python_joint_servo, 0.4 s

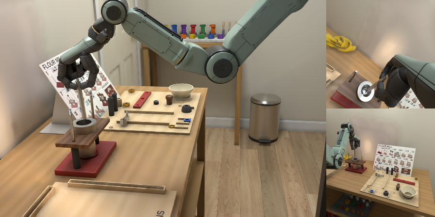R joints -57 37 90 -9 -90 12, 474 573 237, 0 0 -100, 75 66 0, 0, tips 22 42 128, 24 68 131, 8 54 75, -13 51 67. Torso joints 741. Base. Camera -524 1048 582, 73 -58 -36, -63 -77 -3
arm.servo_j([-0.987, 0.641, 1.571, -0.158, -1.578, 0.211])
arm.gripper.move(0.000)
arm.move_thumb(0.022, 0.042, 0.128)
arm.move_index(0.024, 0.068, 0.131)
arm.move_middle(0.008, 0.054, 0.075)
arm.move_ring(-0.013, 0.051, 0.067)
torso.move(0.741)
base.move(0.000, 0.000, 0.000)

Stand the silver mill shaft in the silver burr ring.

arm.servo_j([-0.989, 0.631, 1.577, -0.165, -1.567, 0.221])
arm.move_thumb(0.024, 0.052, 0.124)
arm.move_index(0.026, 0.058, 0.124)
